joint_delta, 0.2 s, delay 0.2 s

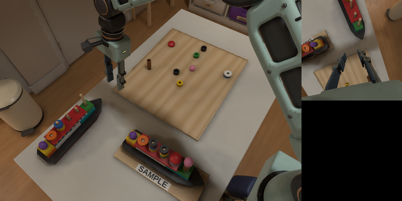R joints 26 51 26 76 -12 57 -86, 624 -67 171, 2 16 -99, 99 -11 0, 44. Torso joints 387. Base. Camera 218 230 767, 35 -42 -83, -79 -61 -2

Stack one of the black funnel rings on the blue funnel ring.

R558505463518481480473500
